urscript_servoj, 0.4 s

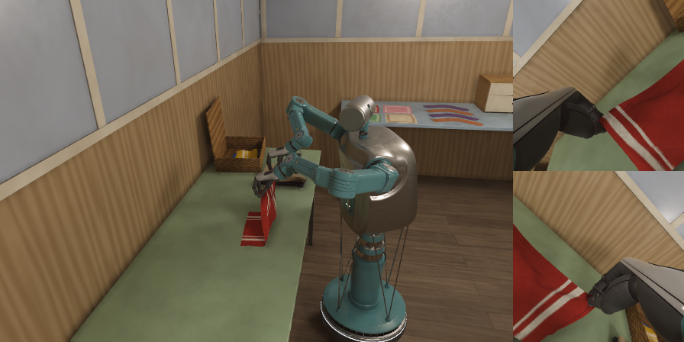R joints 130 27 -108 127 63 -94 116, 490 -116 245, 23 -7 -97, 92 -30 24, 0, tips 16 39 124, 21 50 125, 4 46 125. L joints 123 44 -107 115 59 -55 68, 567 121 245, 23 -7 -97, -92 30 -24, 0, tips 13 -45 124, 22 -48 125, 7 -50 125. Torso joints 253. Base. Camera 671 1556 1040, -6 -90 -43, -100 8 -3
servoj([2.2688, 0.4747, -1.8783, 2.2160, 1.1070, -1.6374, 2.0330]) # right
rq_move(255) # right
set_thumb([0.016, 0.039, 0.124]) # right
set_index([0.021, 0.050, 0.125]) # right
set_middle([0.004, 0.046, 0.125]) # right
servoj([2.1486, 0.7614, -1.8607, 2.0126, 1.0217, -0.9638, 1.1900]) # left
rq_move(255) # left
set_thumb([0.013, -0.045, 0.124]) # left
set_index([0.022, -0.048, 0.125]) # left
set_middle([0.007, -0.050, 0.125]) # left
set_torso([0.253])
set_base([0.000, 0.000, 0.0000])

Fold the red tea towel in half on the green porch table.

servoj([2.2181, 0.4442, -1.8693, 2.2616, 1.1351, -1.6561, 2.1106]) # right
set_thumb([0.020, 0.076, 0.104]) # right
set_index([0.018, 0.026, 0.111]) # right
set_middle([0.006, 0.034, 0.117]) # right
servoj([2.1241, 0.8033, -1.8774, 2.0851, 1.0260, -0.9915, 1.2013]) # left
set_thumb([0.020, -0.081, 0.103]) # left
set_index([0.018, -0.024, 0.111]) # left
set_middle([0.005, -0.037, 0.117]) # left
